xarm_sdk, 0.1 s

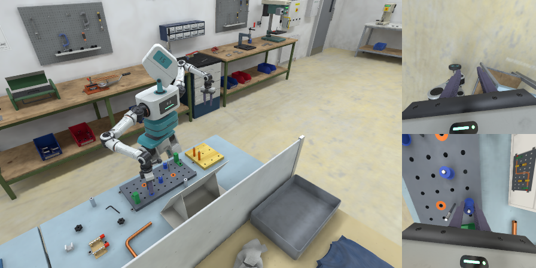R 418 -529 62, 0 0 -100, 86 -50 0, 27. L 201 470 183, 0 0 -100, 98 17 0, 50. Base. Camera 1253 -1160 1147, -47 68 -56, 83 56 -2
right.set_servo_cartesian([418.1, -528.7, 61.6, 179.9, 0.1, 59.8])
right.set_gripper_position(178)
left.set_servo_cartesian([201.4, 469.8, 183.2, 179.9, 0.1, 100.0])
left.set_gripper_position(332)
base.move(0.0, 0.0, 0.0)

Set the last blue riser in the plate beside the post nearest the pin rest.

right.set_servo_cartesian([419.1, -528.4, 51.6, 179.8, 0.1, 59.8])
right.set_gripper_position(0)
left.set_servo_cartesian([201.3, 469.9, 183.1, 179.9, 0.1, 100.0])
